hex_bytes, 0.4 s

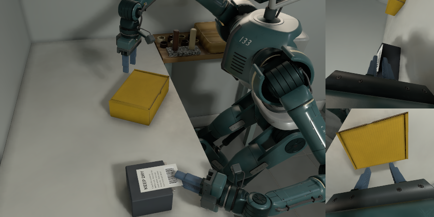R -106 550 938, -5 100 3, -31 1 -95, 53. L 67 643 502, -90 3 44, 4 100 1, 15. Base. Camera 718, 2 62 78, 100 -3 0

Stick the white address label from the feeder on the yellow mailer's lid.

800800800800800800A358027EA7F7800800800FFF800800800
